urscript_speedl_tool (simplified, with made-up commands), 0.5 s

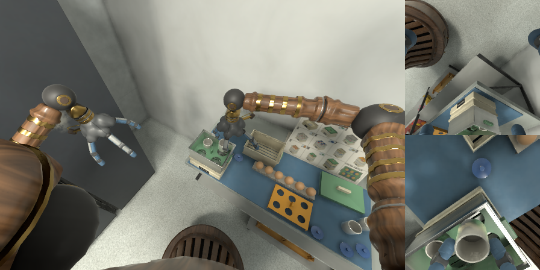R 142 667 471, 7 100 2, -39 5 -92, 169, tips 0 -141 158, 140 0 160, 1 47 179, -48 -2 179. L -378 592 404, 27 96 3, -76 20 62, 195, tips 0 110 179, 110 0 179, 0 -110 179, -110 0 179. Base. Camera 1687, 0 79 61, 100 0 0

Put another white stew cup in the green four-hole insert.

right: speedl(in_tool([-0.004, 0.005, 0.092, 0.00, 0.00, 0.00]), a=5)
right: rq_move(54)
right: set_thumb([0.000, 0.000, 0.000])
right: set_index([0.000, 0.000, 0.000])
right: set_middle([0.000, 0.000, 0.000])
right: set_ring([0.000, 0.000, 0.000])
left: speedl(in_tool([0.000, 0.000, 0.000, 0.00, 0.00, 0.00]), a=5)
left: rq_move(0)
left: set_thumb([0.000, 0.000, 0.000])
left: set_index([0.000, 0.000, 0.000])
left: set_middle([0.000, 0.000, 0.000])
left: set_ring([0.000, 0.000, 0.000])
set_base([0.000, 0.000, 0.000])
